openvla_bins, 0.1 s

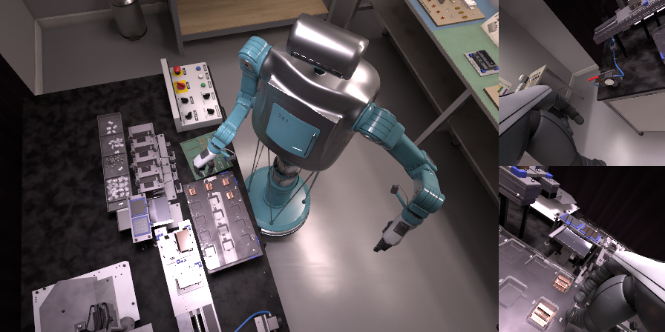R -187 33 1391, 0 61 80, -95 25 -19, 3, tips 15 33 124, 16 60 125, 6 43 74. L 444 250 1113, -6 45 89, 58 -71 40, 39, tips 15 -10 124, 15 -84 125, 6 -44 74. Base. Camera 1634, 6 -44 -89

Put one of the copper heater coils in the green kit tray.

128 129 128 128 128 128 9 128 128 128 128 128 128 128 128 128 128 128 128 128 128 128 104 128 128 128 128 128 128 128 128 128 128 128 128
